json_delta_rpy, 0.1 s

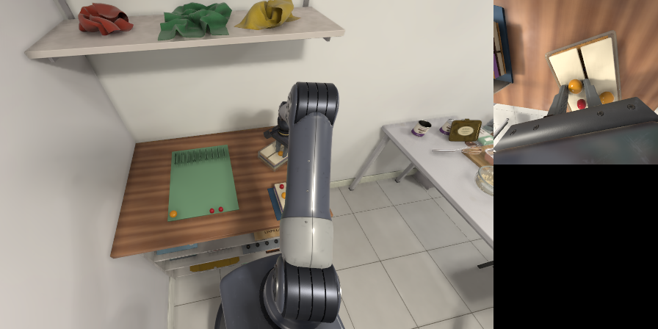R 597 -194 58, 0 0 -100, 91 41 0, 32. Base. Head -16 50. Camera 16 132 741, 62 -17 -77, -27 -96 0

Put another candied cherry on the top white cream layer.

{"arm": {"position": {"x": -1.5, "y": 1.5, "z": 12.8}}}
